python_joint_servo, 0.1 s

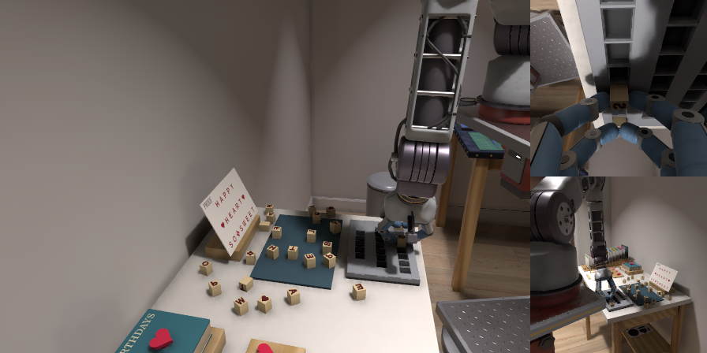R joints -40 58 116 -31 35 85, 509 173 40, -12 -49 -86, 97 -25 1, 17, tips 18 -15 147, 18 17 146, -18 8 144, -18 -8 144. Torso joints 553. Base. Camera 800 862 491, 0 -92 -40, -100 3 -6
arm.servo_j([-0.704, 1.005, 2.033, -0.536, 0.617, 1.479])
arm.gripper.move(0.017)
arm.move_thumb(0.018, -0.015, 0.147)
arm.move_index(0.018, 0.017, 0.146)
arm.move_middle(-0.018, 0.008, 0.144)
arm.move_ring(-0.018, -0.008, 0.144)
torso.move(0.553)
base.move(0.000, 0.000, 0.000)

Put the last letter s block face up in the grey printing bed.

arm.servo_j([-0.704, 0.993, 2.039, -0.532, 0.623, 1.474])
arm.gripper.move(0.023)
arm.move_thumb(0.018, -0.020, 0.147)
arm.move_index(0.018, 0.021, 0.146)
arm.move_middle(-0.018, 0.012, 0.144)
arm.move_ring(-0.018, -0.012, 0.144)
